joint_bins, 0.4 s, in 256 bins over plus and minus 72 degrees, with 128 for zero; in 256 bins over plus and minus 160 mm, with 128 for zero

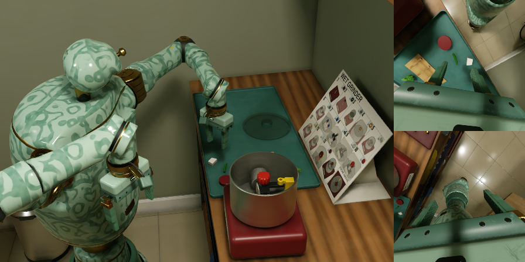R joints 161 55 -122 132 162 -104 116, 312 -228 327, 1 0 -100, -29 -96 -1, 110. L joints 104 81 -100 136 121 -104 -26, 333 328 137, 0 -1 -100, -92 40 0, 56. Torso joints 322. Base. Camera 767 -914 1091, -31 76 -57, 94 34 -6

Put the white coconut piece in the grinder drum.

128 128 128 128 128 128 128 255 115 144 120 128 104 146 119 129 128 128 128 128
